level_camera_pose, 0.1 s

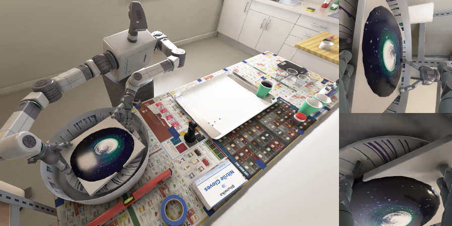R -449 692 308, 17 96 23, -45 -13 88, 126, tips 0 -75 146, 12 74 146, -12 73 147. L -238 637 490, -18 31 -93, -21 -94 -27, 126, tips 0 75 146, 12 -74 147, -12 -74 146. Camera 783, 2 75 66, 100 -3 0
R388673327517596523455487588126t500500500i500500500m500500500 L440659373482531407479406473126t500500500i500500500m500500500

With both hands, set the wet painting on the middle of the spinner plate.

R389674328517596524451487586116t500514504i500499500 L439660371481527406481405476117m500530507
